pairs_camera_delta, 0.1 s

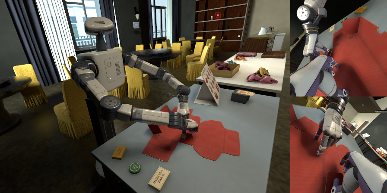R 266 223 884, 26 82 51, 75 -50 43, 28, tips 16 17 107, 16 76 108, 6 43 74, -10 40 66, -21 39 59. L 240 178 998, 9 92 39, 24 -40 88, 49, tips 15 -2 124, 15 -88 125, 6 -44 73, -9 -41 64, -21 -39 58. Base. Camera 597, -8 -91 -40

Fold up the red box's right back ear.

R: position x=+4 y=+7 z=+3 rotation rx=+0.6 ry=+0.2 rz=-0.4 grip=+1 thumb thumb_x=+0 thumb_y=+0 thumb_z=+0 index index_x=+0 index_y=+0 index_z=+0 middle middle_x=+0 middle_y=+0 middle_z=-1 ring ring_x=+0 ring_y=+0 ring_z=+0 little little_x=+0 little_y=+0 little_z=+0 | L: position x=+1 y=+18 z=+12 rotation rx=+0.8 ry=-0.1 rz=+0.3 grip=-1 thumb thumb_x=+0 thumb_y=-2 thumb_z=+1 index index_x=+0 index_y=-2 index_z=+0 middle middle_x=+0 middle_y=+0 middle_z=+0 ring ring_x=+0 ring_y=+0 ring_z=-1 little little_x=+0 little_y=+0 little_z=+0 | base forward=+0 left=+0 turn_left=+0.0
